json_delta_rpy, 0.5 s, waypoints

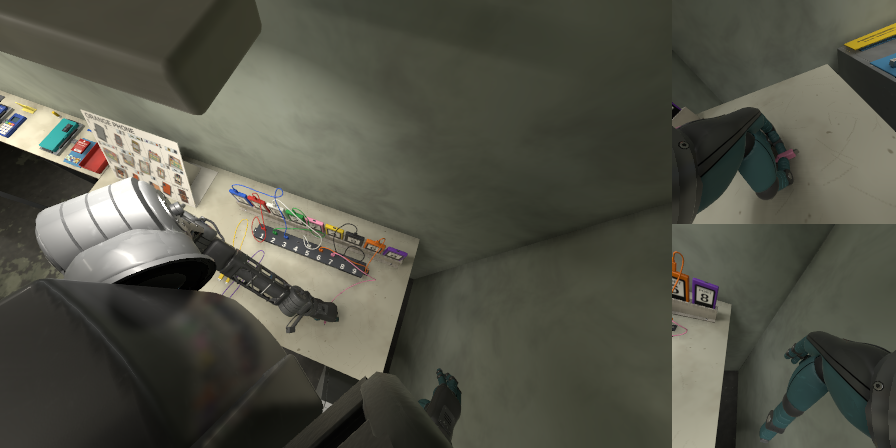R 251 -266 257, -1 0 -100, 100 0 -1, 96, tips 15 -12 123, 21 106 124, 4 106 125, -13 107 122. L 129 18 -3, -12 -13 -98, -73 68 0, 0, tips 17 -35 106, 19 -54 109, 7 -45 63, -10 -43 56. Base. Camera 191 42 970, 19 25 -95, 80 -59 0

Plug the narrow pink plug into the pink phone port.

{"right": {"position": {"x": 0.0, "y": -0.2, "z": 0.0}}, "left": {"position": {"x": 0.0, "y": 0.0, "z": -1.0}, "rotation": {"roll": 0.1, "pitch": -0.1, "yaw": 0.0}, "thumb": {"thumb_x": 0.1, "thumb_y": 1.0, "thumb_z": 0.0}, "index": {"index_x": 0.2, "index_y": -1.0, "index_z": -0.1}, "middle": {"middle_x": 0.0, "middle_y": 0.2, "middle_z": 0.6}, "ring": {"ring_x": 0.0, "ring_y": 0.8, "ring_z": 0.6}}, "base": {"forward": 0.0, "left": -0.1, "turn_left": 0.0}}
